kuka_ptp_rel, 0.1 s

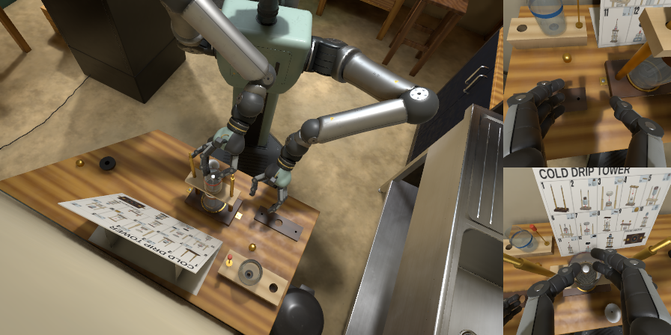R joints 147 -1 -121 121 -73 6 -50, 525 -83 254, 64 -33 -70, -39 -92 8, 16, tips 0 -18 144, 23 14 146, 0 16 147, -23 89 139. L joints 116 40 -124 132 -42 -30 -128, 526 89 100, 57 -31 -76, -49 -87 -1, 69, tips 0 44 145, 23 -42 147, 0 -42 147, -23 -42 147. Torso joints 604. Base. Camera 900 13 1039, -46 2 -89, -13 99 9

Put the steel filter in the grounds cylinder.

R: PTP_REL {A1 0.43, A2 0.05, A3 0.46, A4 0.01, A5 -0.22, A6 0.57, A7 -0.09}
R: GRIP(27.0)
R: SET_ring({ring_x 0.0, ring_y 1.8, ring_z -1.7})
L: GRIP(69.7)
